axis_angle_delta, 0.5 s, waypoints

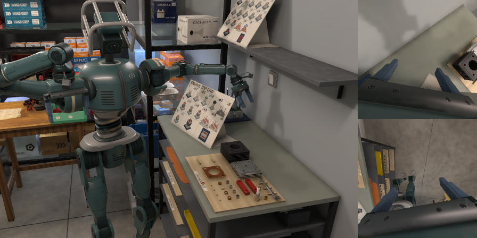R 359 -299 417, 0 0 -100, 0 -100 0, 110. L 216 732 206, 51 19 -84, 33 -95 -2, 97. Base. Camera 1396 -576 842, -75 53 -40, 57 82 1

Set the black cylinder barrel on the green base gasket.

right position: 0.0 0.0 0.0
left position: 8.2 2.4 -4.7; rotation: 0.13 0.25 -0.96 36.6
base: 0.0 0.0 0.0
